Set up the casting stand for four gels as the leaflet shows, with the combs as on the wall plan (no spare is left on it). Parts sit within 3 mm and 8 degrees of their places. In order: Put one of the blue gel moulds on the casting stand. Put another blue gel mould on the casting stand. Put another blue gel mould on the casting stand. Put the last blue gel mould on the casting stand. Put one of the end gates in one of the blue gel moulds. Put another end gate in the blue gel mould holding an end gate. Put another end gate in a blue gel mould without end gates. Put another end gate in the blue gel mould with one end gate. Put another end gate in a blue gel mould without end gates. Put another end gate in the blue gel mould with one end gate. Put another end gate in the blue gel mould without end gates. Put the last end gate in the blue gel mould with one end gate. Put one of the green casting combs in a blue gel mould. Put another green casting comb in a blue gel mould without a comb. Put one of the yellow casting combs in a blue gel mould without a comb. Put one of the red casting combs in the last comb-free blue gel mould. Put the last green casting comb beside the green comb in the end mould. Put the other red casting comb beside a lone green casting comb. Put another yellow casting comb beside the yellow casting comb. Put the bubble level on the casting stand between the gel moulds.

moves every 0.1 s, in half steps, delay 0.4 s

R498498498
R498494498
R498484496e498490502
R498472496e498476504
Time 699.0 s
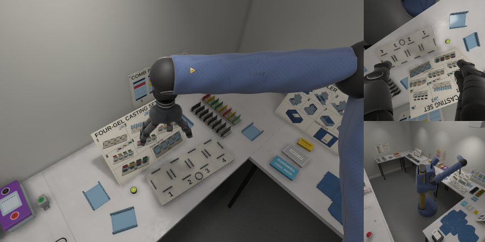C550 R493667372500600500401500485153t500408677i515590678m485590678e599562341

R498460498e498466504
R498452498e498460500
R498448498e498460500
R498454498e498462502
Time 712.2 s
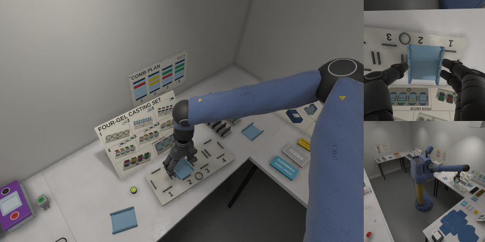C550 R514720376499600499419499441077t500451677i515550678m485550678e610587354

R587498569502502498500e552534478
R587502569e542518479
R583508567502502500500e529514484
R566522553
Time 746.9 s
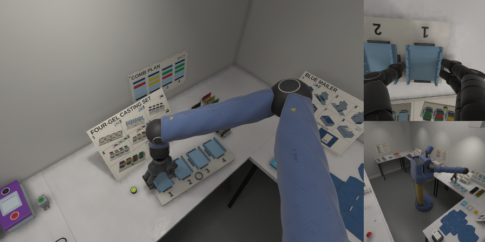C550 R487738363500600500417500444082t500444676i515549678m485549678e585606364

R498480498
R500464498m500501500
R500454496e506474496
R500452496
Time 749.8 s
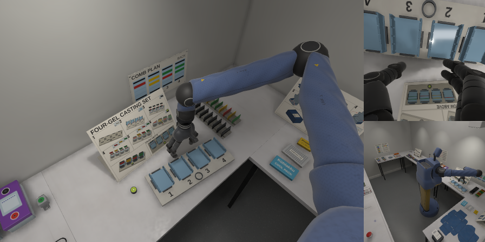C550 R514726402500600500421500439088t500444676i515554678m485554678e614599409

B503490502
hold
hold
hold
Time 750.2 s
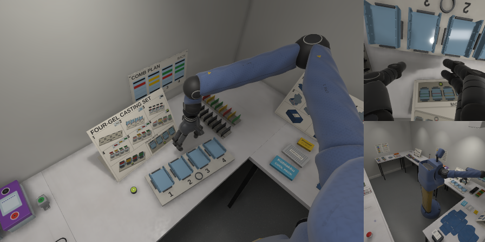C550 R520726410500600500422499437088t500444676i515554678m485554678e618599419

hold
hold
hold
hold
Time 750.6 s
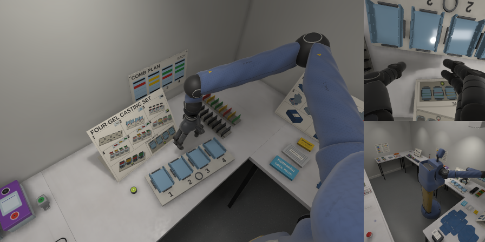C550 R519726410500600500422500437088t500444676i515554678m485554678e619599420

hold
R508480501
R519466508
R544466522500504500500
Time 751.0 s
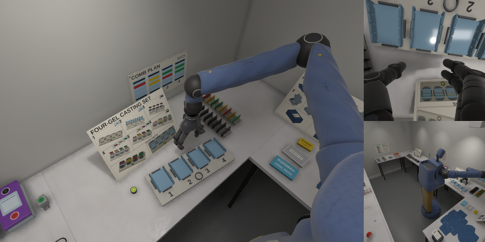C550 R520726411500600500422500437088t500444676i515554678m485554678e619599419

R571474536500506500500
R589484545500506500500e592496479
R593494547500506498500
R593496545500506498500
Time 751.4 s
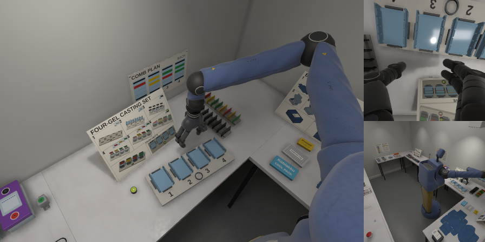C550 R525721413500600500421500438088t500444676i515554678m485554678e626597418

R593498545500506498500
R593496547502506498500e583508470
R593498547502506498500e575506470
R587504543e566512471
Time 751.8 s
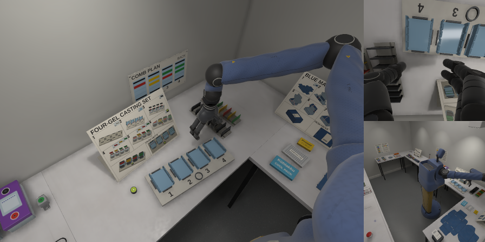C550 R548719425499600499418499442088t500444676i515554678m485554678e647597413

R577512538500504498500e558518474
R556524526e539518483
R535536515502504500500
R514534505
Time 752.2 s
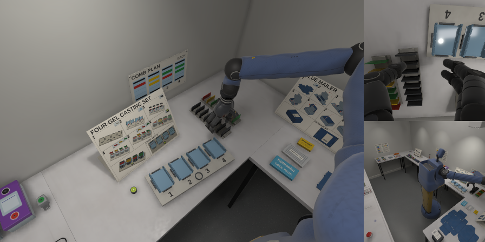C550 R568720436500600500416500445088t500444676i515554678m485554678e664599406

R502522500
R498508498
hold
hold
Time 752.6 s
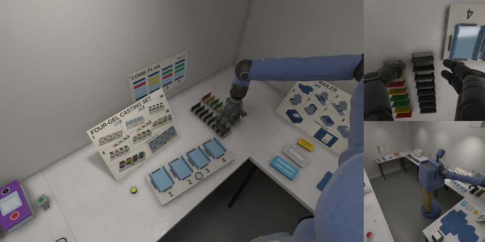C550 R575728439500600500415500447088t500444676i515554678m485554678e670603404

hold
hold
hold
R500498498
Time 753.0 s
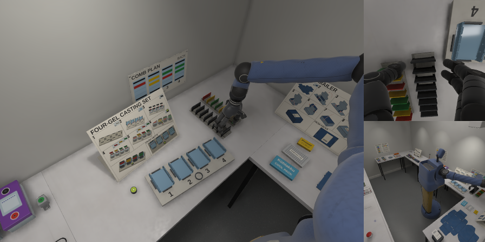C550 R575729439500600500415500447088t500444676i515554678m485554678e669604404

hold
hold
R500496498
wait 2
R500508502t500497500i500503500m500503500
R500522506
R500530504
R500530500
R500524498
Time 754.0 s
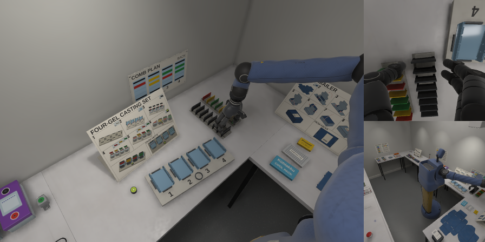C550 R575729440500600500415500447089t500444676i515555678m485554678e669604404

R500516498
R498506498e492500503
hold
hold
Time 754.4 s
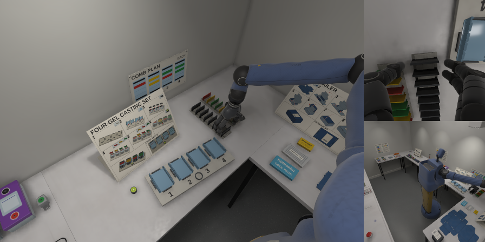C550 R575736441500600500415500447094t500441676i515557678m485557678e668607405

hold
hold
hold
hold
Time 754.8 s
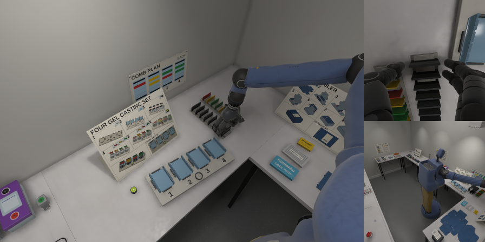C550 R575738441500600500415500447094t500441676i515557678m485557678e667607405

R502496496
hold
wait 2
Rt500513500i500488500
hold
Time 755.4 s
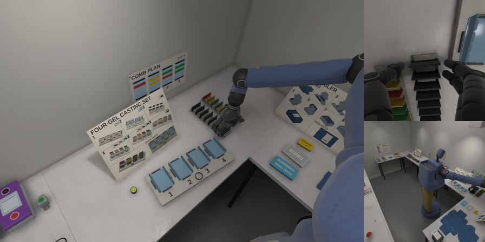C550 R575738441500600500415500447094t500441676i515557678m485557678e667607405

Ri500488500
Ri500490500
Rt500503500i500490500
Rt500505500i500489499
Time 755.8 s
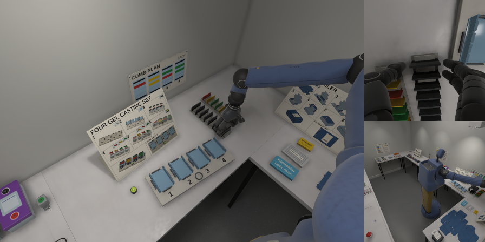C550 R575738441500600500415500447080t500450677i515549678m485557678e667607405

Rt500507500i500488499
Rt500509499i500487498
Rt500511499
Rt500512498
hold
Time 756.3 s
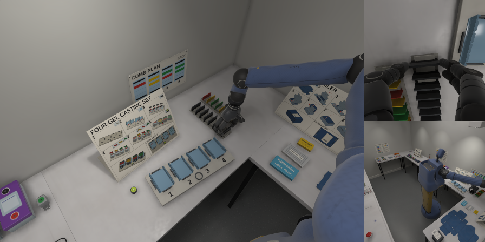C550 R575738441500600500415500447075t500453677i515544678m485557678e667607405

hold
R498478498
R498456498
R496428496500502498500
R491412491
R466418473500506496500e481466507
R441436453502510494500e452464520
R422462440503510492500e431474531
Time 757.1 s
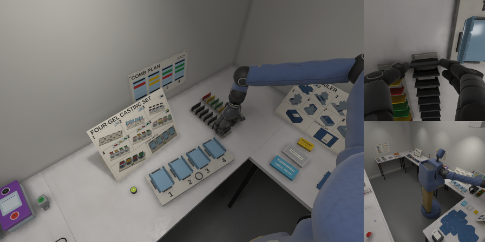C550 R575732441500600500415500448075t500454677i515545678m485557678e669604404

R417486433500510494500e419486534
R421504438500510496500e419492532
R430514444500508496500e420484528
R455530460500506498500e436484519
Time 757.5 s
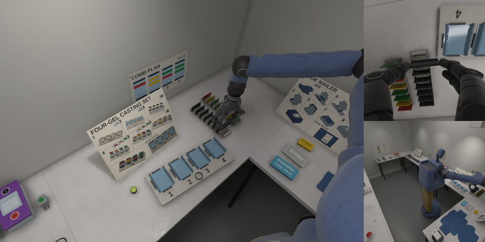C550 R566716434503600502412503452075t500454677i515545678m485557678e661597407

R479540480e463502511
R495536492500500500500
R500526496
hold
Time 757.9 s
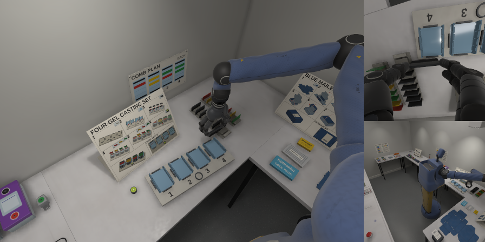C550 R550718422507600503409507458075t500454676i515545678m485557678e643593413

R498500498
hold
hold
R500498496
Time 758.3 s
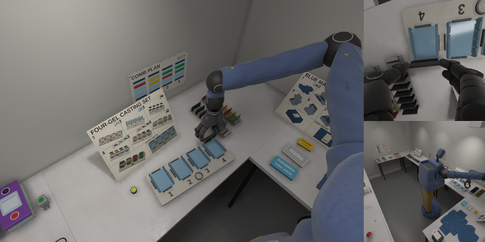C550 R549726420507600502409508459075t500454676i515545678m485557678e640595415

R500502496
R498504496502502502500
R496504496
R498502496
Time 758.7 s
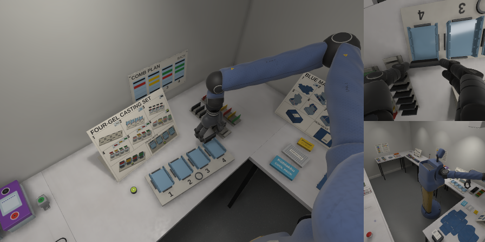C550 R549726420507600502409507459075t500454676i515545678m485557678e640595415

R498502496
R496500496
R496500496
R500502498498500502500
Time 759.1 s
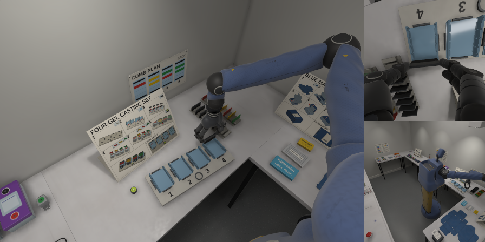C550 R548728420506600503409507460075t500454676i515545678m485557678e640596415

R502506498496500506500
R504508498495500510500
R504508500495500508500
R502508498498500506500
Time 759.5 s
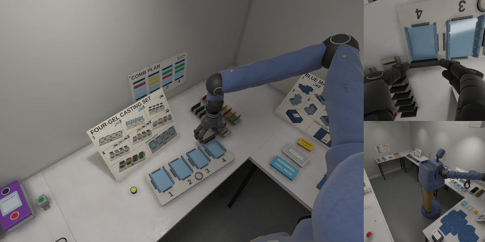C550 R548729420506600503409507460075t500454676i515545678m485557678e640597415

R500508498
R500508498
R500506498
R500506498
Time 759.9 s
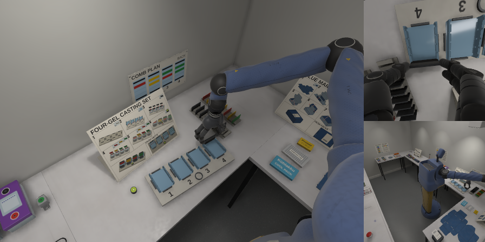C550 R549731420501600499409500459075t500454676i515545678m485557678e646600414

R500504496
hold
hold
Rt500501500i500494500
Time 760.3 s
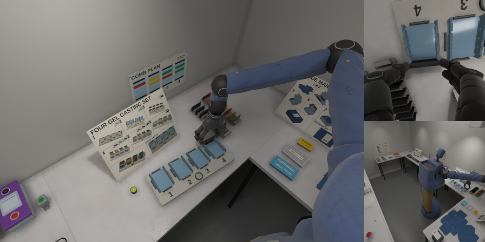C550 R549733420500600499409500459075t500454676i515545678m485557678e646601414

Rt500501500i500497500
R500498498t500501500i500501500
Rt500499500i500502500m500502500
Rt500498500i500503500m500504500
Rt500496500i500503500m500505500
